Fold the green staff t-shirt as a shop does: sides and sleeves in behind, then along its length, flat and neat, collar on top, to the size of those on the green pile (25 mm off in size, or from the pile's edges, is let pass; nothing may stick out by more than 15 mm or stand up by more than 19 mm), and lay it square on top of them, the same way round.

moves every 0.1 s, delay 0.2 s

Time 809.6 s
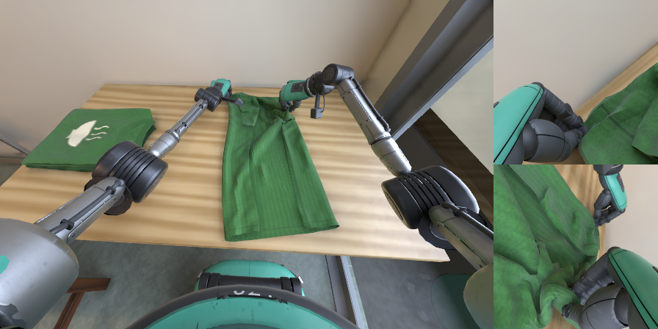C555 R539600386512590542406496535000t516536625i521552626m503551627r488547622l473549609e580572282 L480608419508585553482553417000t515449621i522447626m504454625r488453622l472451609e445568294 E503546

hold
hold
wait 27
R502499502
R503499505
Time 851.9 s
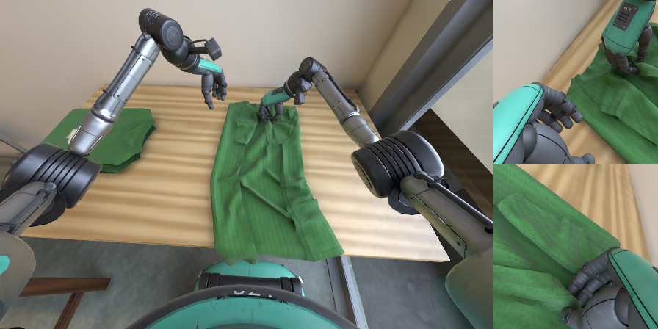C555 R521607379501600505404500528008t515534625i521559626m503554626r487555622l472557609e563560292 L477577366502600493454495411042t515482625i521425626m504425625r487424622l472422609e415564289 E503546

Rt500505499i500493500r500495500l500495500
Ri500491499m500497499l500496500
Rt500508498i500494498m501495498
Rt502525492i499487495m501492496
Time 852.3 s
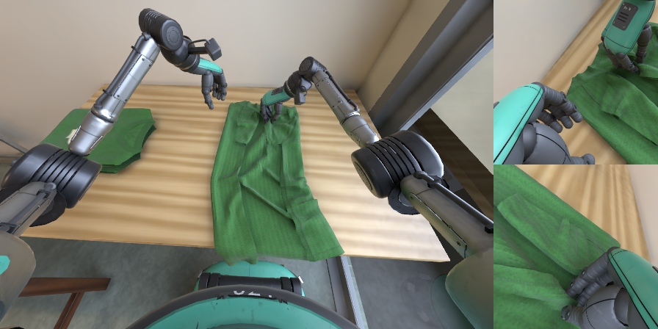C555 R521607379501600505404500528004t515534626i521555627m503551627r487548622l472551609e563560293 L477577366502600493454495411042t515482625i521425626m504425625r487424622l472422609e415564289 E503546

Rt505540482i498480491m501487493
Rt507548473i497474487m502484491
hold
Rt507547473
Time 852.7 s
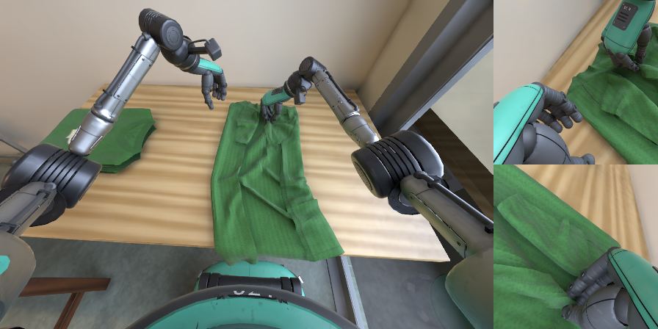C555 R521607379501600505404500528000t515537626i521553626m503551627r487547622l472549609e563560293 L477577366502600493454495411042t515482625i521425626m504425625r487424622l472422609e415564289 E503546

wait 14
R501498500500501500500
R502494500
R503490500501501501500
R503487500501501501500
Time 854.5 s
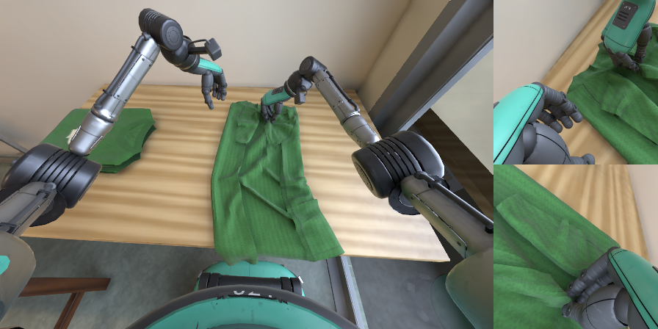C555 R522606379501600505404500529000t515537625i522554627m503551627r487547622l472549609e564560292 L477577366502600493454495411042t515482625i521425626m504425625r487424622l472422609e415564289 E503546

R504487500500502501500i496473486
R504487501500502501500
R504488501500501502500
R503490500
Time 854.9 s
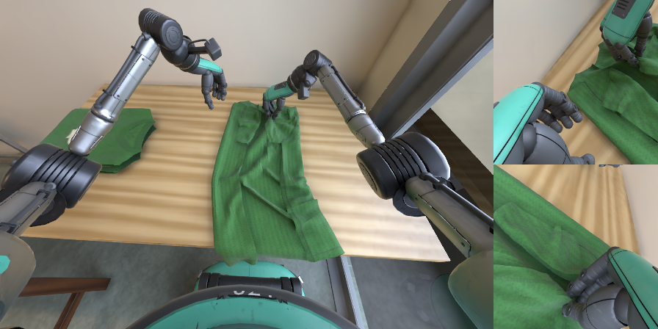C555 R523601380500600505405498531000t515538625i522554627m503551627r487547622l472549609e566560292 L477577366502600493454495411042t515482625i521425626m504425625r487424622l472422609e415564289 E503546

R502494500
hold
hold
hold
